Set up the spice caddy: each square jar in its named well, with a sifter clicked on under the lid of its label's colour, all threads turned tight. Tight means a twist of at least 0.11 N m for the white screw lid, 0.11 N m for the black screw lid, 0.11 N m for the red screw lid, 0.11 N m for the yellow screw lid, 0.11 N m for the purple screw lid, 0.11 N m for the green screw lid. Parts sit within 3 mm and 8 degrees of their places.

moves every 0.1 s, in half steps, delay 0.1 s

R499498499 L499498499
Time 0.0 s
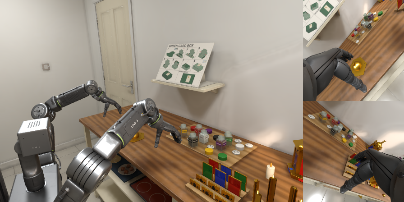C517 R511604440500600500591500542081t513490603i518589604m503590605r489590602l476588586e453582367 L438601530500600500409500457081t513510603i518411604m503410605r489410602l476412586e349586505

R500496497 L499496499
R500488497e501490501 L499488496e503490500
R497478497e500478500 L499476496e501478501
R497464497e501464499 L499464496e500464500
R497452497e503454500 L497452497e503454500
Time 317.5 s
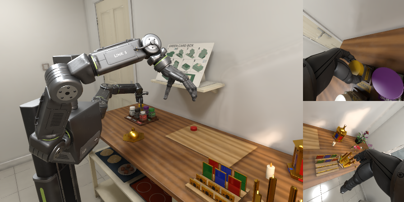C517 R523548418500600500598500478081t513490603i518589604m503590605r489590602l476588586e432527396 L473635672498600499489499401042t513488605i520434605m505433605r492467555l482467550e414581599

L497498500503640497500t500488499i500508500m500508499r500500498l501499498
L496498501502640496500r500500498
L500496500502618496500r500500498l500500498
L500496497502576496500
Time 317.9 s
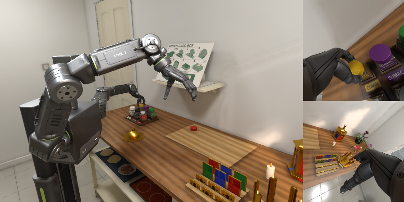C517 R523548418500600500598500478081t513490603i518589604m503590605r489590602l476588586e432527397 L472635672497600500422498437041t513488605i520435606m505434605r492466552l483466547e410588599

L500498497i499505499m500506499r500500498l500500498
hold
hold
Lt499488498i499504499m500504498r500499498l500499498
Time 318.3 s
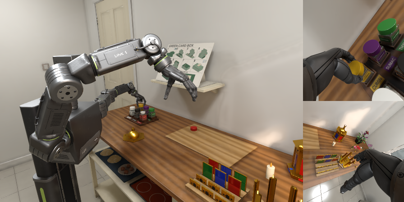C517 R523548418500600500598500478081t513490603i518589604m503590605r489590602l476588586e432527396 L473635672499600501406499466041t513489605i520435605m505435606r492467549l482466545e417592600

Lt499492499i500502500m500503499r500499499l500500499
L499496499500494500500t500498500i500501500m500501500r500500501
L497496497500484500500t500501500i501500500m500500501r500501501l500500501
L496496498500460500500t500501500i500499500m500499500l500500501
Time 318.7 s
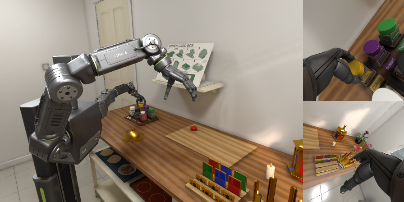C517 R523548418500600500598500478081t513490603i518589604m503590605r489590602l476588586e432527396 L473635672499600501407499464043t513490605i520435605m505434606r492466549l482466544e418591600

L496498498500432500500t500502500i500498500m500498500
L497498497500402500500t500502500i499497500m500497500
L499498496501380499500t500504500i500494500m500494500r500500501l500500501e472446494
L499496496501368499500t500502500i500495500r500500503l500500502
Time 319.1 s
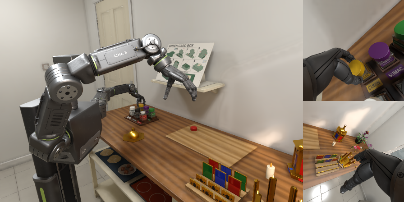C517 R523548418500600500598500478081t513490603i518589604m503590605r489590602l476588586e432527396 L472635672497600500428498430048t513492605i520432605m505432606r492467549l482466545e410588599

L500496497503362497500i500497500m500497499l500500503
L501496499503360497500
L500498500504366499500r500499504l501501503
L497498500504402499500
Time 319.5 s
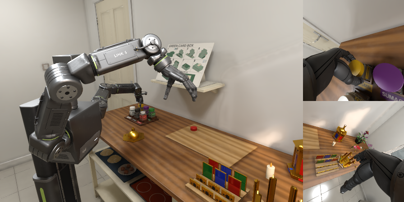C517 R523548418500600500598500478081t513490603i518589604m503590605r489590602l476588586e432527396 L473635672499600498497498400053t513494605i520428605m505428605r492467552l482466548e414580599

L496500498503444500500r500500502l500500501
Ll500500501
hold
hold
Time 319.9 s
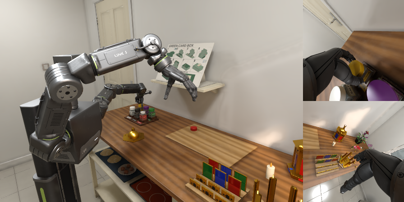C517 R523548418500600500598500478081t513490603i518589604m503590605r489590602l476588586e432527396 L473635672499600500531500405054t513494605i520428605m505428605r492467555l482467550e422582599

Lr499500501
L499498499500504500500t500495500i500505500m500506500
L499498499500508500500t500490500i500511500m500511500
L496498498500526500500t500489500i500511500m500512500
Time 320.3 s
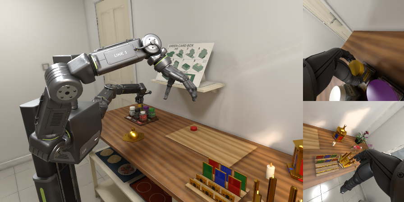C517 R523548418500600500598500478081t513490603i518589604m503590605r489590602l476588586e432527396 L473635672499600500530500405048t513491605i520431605m505431605r491467556l482467550e423582599

L496498498500548500500t499493500i500509500m500509500
L497498497499578499500t500496499i500501499m500500499r500500499
L499500496499608499500t500491499i499502499m500501499r500500498l500500498
L499500496499630499500t500487498i499504499m500503498r500500497
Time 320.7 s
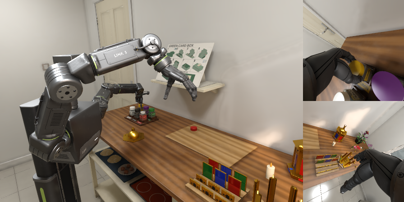C517 R523548418500600500598500478081t513490603i518589604m503590605r489590602l476588586e432527396 L473635672499600499500499400042t513489605i520434606m505434605r491467555l482467550e417580599

L497498497500640497500i499506499m500506498l501500498
L497498500500642497500t500489498i499508499m500508498r500500498l501500498
L497498503500644497500m500508499r500500498
L500496500502622496500r500500498l500500498
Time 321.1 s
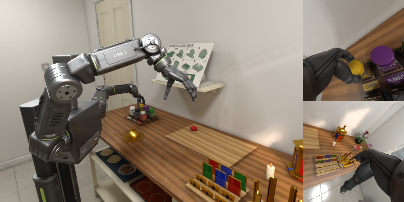C517 R523548418500600500598500478081t513490603i518589604m503590605r489590602l476588586e432527396 L472635672497600499430497429041t513488604i520434605m505434605r491467552l482467547e409584599

L500496497503578494500t499488498m500506499r500500498l500500498
hold
L497496497501512499500r500499498l500499498
hold
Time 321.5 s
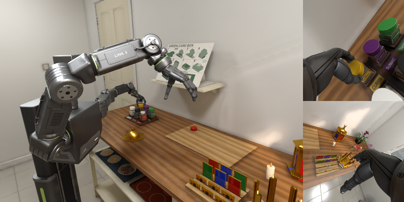C517 R523548418500600500598500478081t513490603i518589604m503590605r489590602l476588586e432527396 L473635672499600501406499465041t513489604i520435605m505435605r492467550l482467545e417591600

hold
Lr500499498l500499499
Lt500490499i500504500m500504499r500499499
L497496497500494500500t500497500i500501500m500501500r500500501
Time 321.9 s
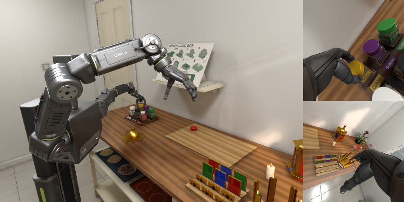C517 R523548418500600500598500478081t513490603i518589604m503590605r489590602l476588586e432527396 L473635672499600500406499466041t513489604i520435605m505435605r492466548l482465544e418591600

L497496497500484500500t500501500i500499500m500499500r500501501l500501501
L497496497500458500500t500501500m500499500
L497496497500432500500t500502500i500498500m500498500
L497496497500400500500t500502500i500498500m500498500
